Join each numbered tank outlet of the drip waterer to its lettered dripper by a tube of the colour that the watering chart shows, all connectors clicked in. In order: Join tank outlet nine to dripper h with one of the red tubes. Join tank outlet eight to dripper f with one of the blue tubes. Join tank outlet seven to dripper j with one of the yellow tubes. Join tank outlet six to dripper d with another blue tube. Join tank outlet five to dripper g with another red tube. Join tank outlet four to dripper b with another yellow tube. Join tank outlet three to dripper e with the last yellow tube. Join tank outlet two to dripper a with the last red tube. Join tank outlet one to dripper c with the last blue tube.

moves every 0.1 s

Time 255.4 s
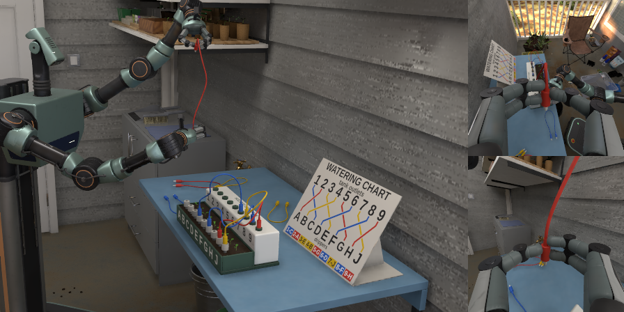C517 R467637762528500596595485473006t500487629i512509631m488511631e378668721 L467563777515559420402500481006t500512628i512491630m488488630e409591831

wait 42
Lt500491495i500507496m500509496
Lt500500499i500498499m500500499
Lt500508501i500490500m500492500
Lt500511502i500488500m500490500
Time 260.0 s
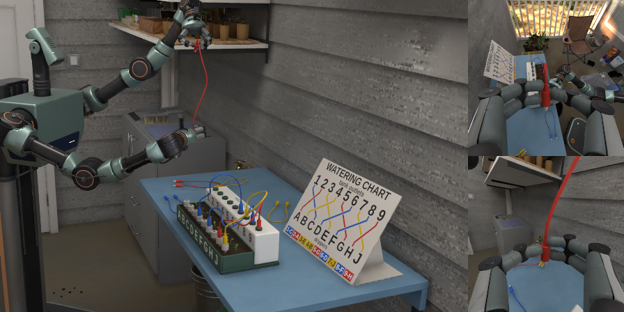C517 R467637762528500596595485473006t500487629i512509631m488511631e378668721 L467563777515559420402500481011t500515628i512488629m488486630e409591831

Li500490502m500491501
Lt500504500i500495501m500496500
Lm500499500
hold
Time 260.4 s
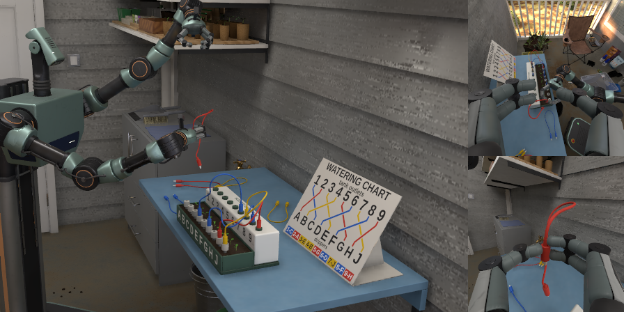C517 R466637762528500596595485473006t500487629i512509631m488511631e378668721 L467563777515559420402500481028t500523629i512478631m488478630e409591831

hold
hold
hold
hold
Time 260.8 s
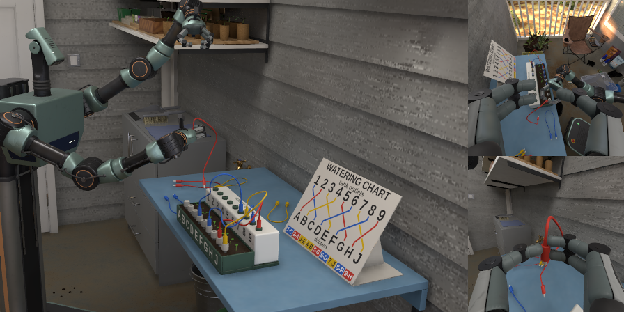C517 R467637762528500596595485473006t500487629i512509631m488511631e378668721 L467563777515559420402500481028t500523629i512478631m488478630e409591831

R498495500 L501505498
R498491500 L507513496498501500500
R498484500 L514525494496502499500
R499480500499500500500 L519535493495502499500
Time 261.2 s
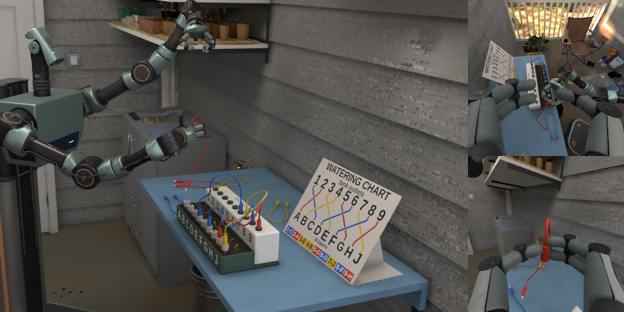C517 R466634762528500596595485473006t500487629i512509631m488511631e379667721 L470568775514557419402500483028t500523629i512478631m488478630e412597830

R495471501496499502500 L521543492494502499500
R489462500492498505500 L520549491493503499500
R481453498486499509500 L516550492492502497500
R475446496480501512500 L513550493492501496500
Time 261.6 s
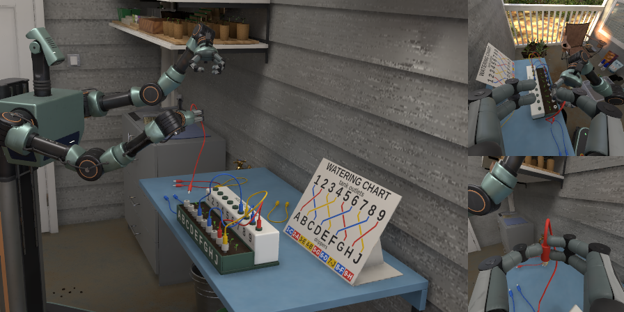C517 R463621762526512596596489476006t500487629i512509631m488511631e382657719 L479587772513548413401500486028t500523629i512478631m488478630e420619830

R480441493478508514500 L510547495491500496500
R491442490480516514500 L508543497490499495500
R506444488484523511500 L505542499489498495500
R518445486488528507500 L502544499489498495500
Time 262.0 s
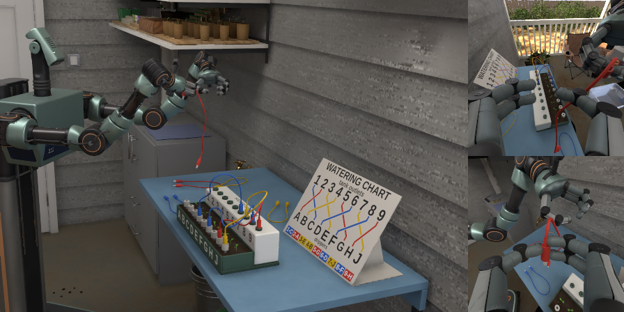C517 R460598758537543582591499459006t500487629i512509631m488511631e386633718 L483606770517535408401505484028t500523629i512478631m488478630e421644833

R524449485491531503500 L500548500490497496500
R524455485493531501500 L497550501491496498500
R520464487495531502500 L495553503492496500500
R515473490496532504500 L494556504493495501500
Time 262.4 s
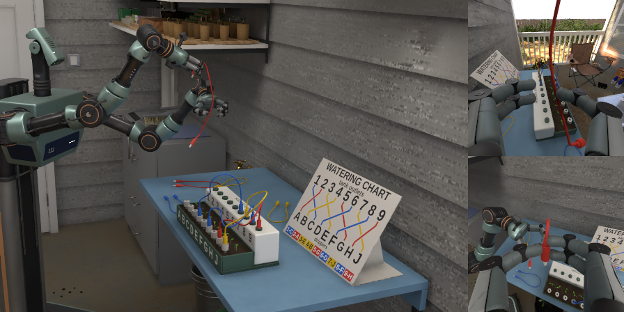C517 R470580751565553555566497425006t500487629i512509631m488511631e383611722 L483626771523522405403505478028t500523629i512478631m488478630e414669839

R509485494497530505500 L492554504494495501500
R505493497499528506500 L490551505495495502500
R502499498500523505500 L489541504496496502500
R500500499500518503500 L490531503497497501500
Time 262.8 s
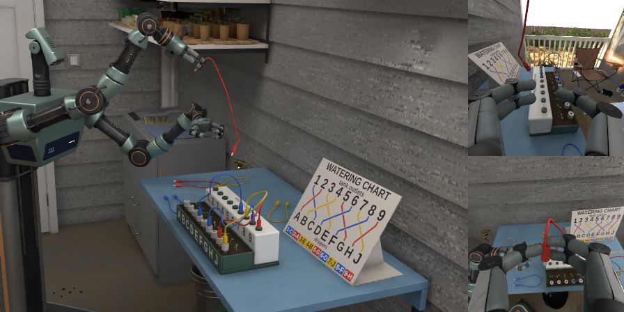C517 R474576749576560526533499405006t500487629i512509631m488511631e381604730 L480647773529516406405501470028t500523629i512478631m488478630e402686845

R499500499500510501500 L493516501498499500500
hold
R498499498500501500500
hold
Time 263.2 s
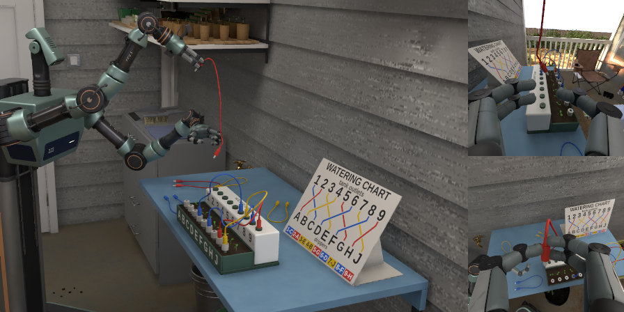C517 R474576749577561519524500403006t500487629i512509631m488511631e381604732 L479652773530514406405500469028t500523629i512478631m488478630e399690847

R498499500
hold
hold
L499498499
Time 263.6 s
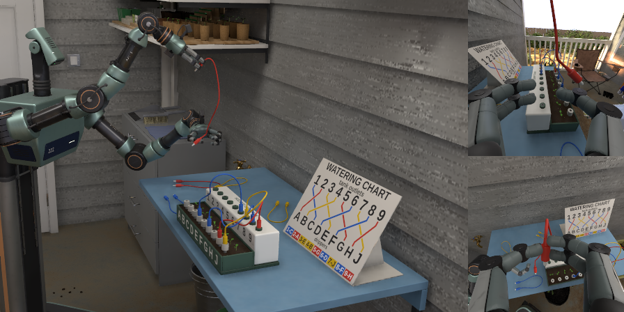C517 R474576749577561519524500403006t500487629i512509631m488511631e381604732 L479652773530514406405500469028t500523629i512478631m488478630e399690847

hold
hold
hold
hold
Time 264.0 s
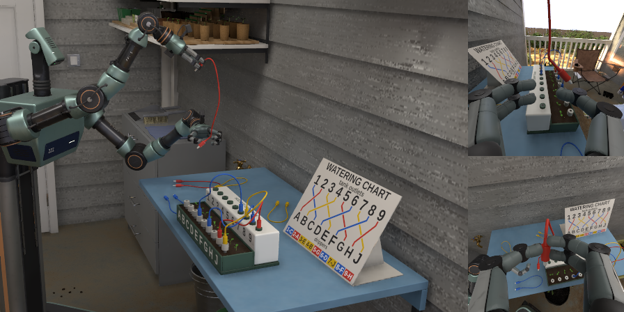C517 R474576749577561519524500403006t500487629i512509631m488511631e381604732 L479651773530514406405500469028t500523629i512478631m488478630e399689847

hold
hold
hold
hold
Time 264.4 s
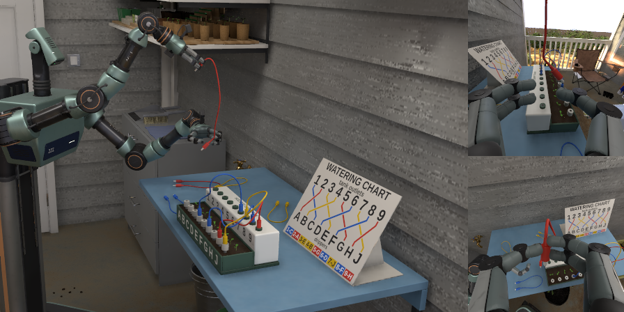C517 R474576749577561519524500403006t500487629i512509631m488511631e381604732 L479651773530514406405500469028t500523629i512478631m488478630e399689847

hold
hold
hold
hold
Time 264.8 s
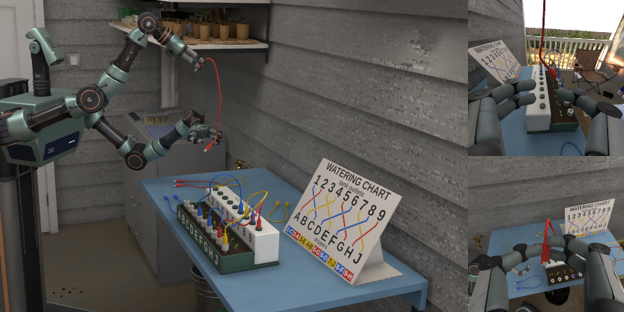C517 R474576749577561519524500403006t500487629i512509631m488511631e381604732 L479651773530514406405500469028t500523629i512478631m488478630e399689847

hold
hold
hold
hold
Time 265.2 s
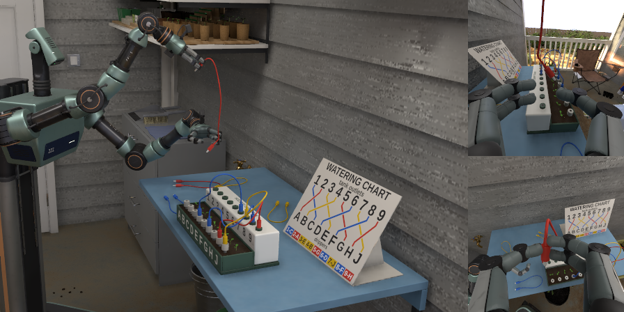C517 R474576749577561519524500403006t500487629i512509631m488511631e381604732 L479651773530514406405500469028t500523629i512478631m488478630e399689847

hold
hold
hold
hold
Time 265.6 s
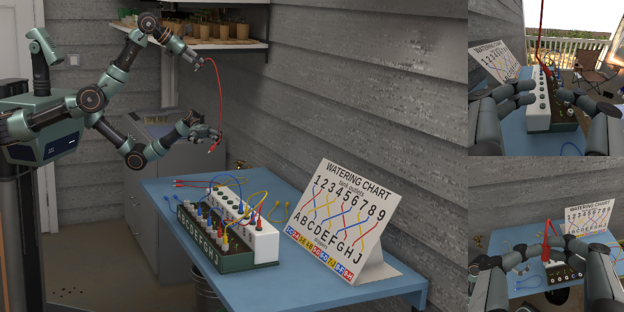C517 R474576749577561519524500403006t500487629i512509631m488511631e381604732 L479651773530514406405500469028t500523629i512478631m488478630e399689847

hold
hold
hold
hold
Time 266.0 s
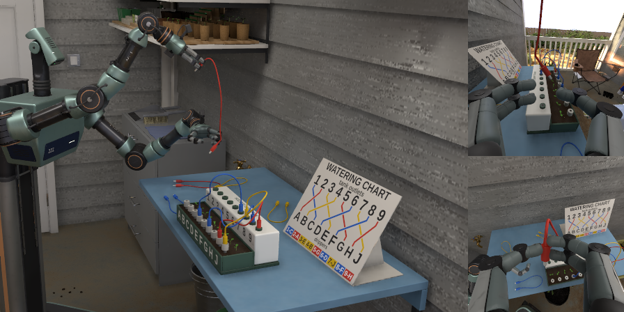C517 R474576749577561519524500403006t500487629i512509631m488511631e381604732 L479651773530514406405500469028t500523629i512478631m488478630e399689847

hold
hold
hold
hold
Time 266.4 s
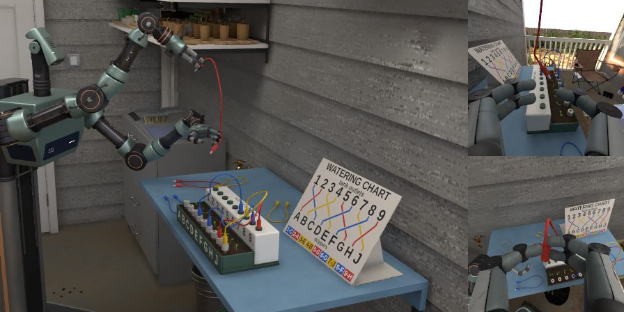C517 R474576749577561519524500403006t500487629i512509631m488511631e381604732 L479651773530514406405500469028t500523629i512478631m488478630e399689847

hold
hold
hold
hold
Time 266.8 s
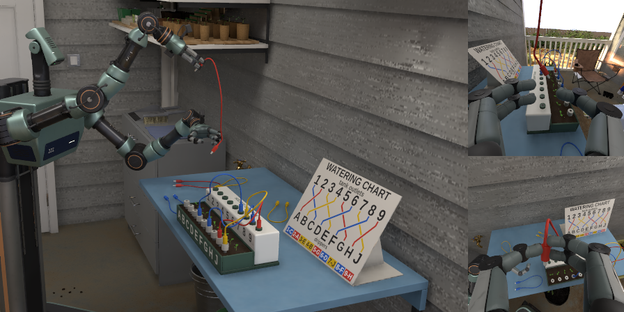C517 R474576749577561519524500403006t500487629i512509631m488511631e381604732 L479651773530514406405500469028t500523629i512478631m488478630e399689847

hold
hold
hold
hold
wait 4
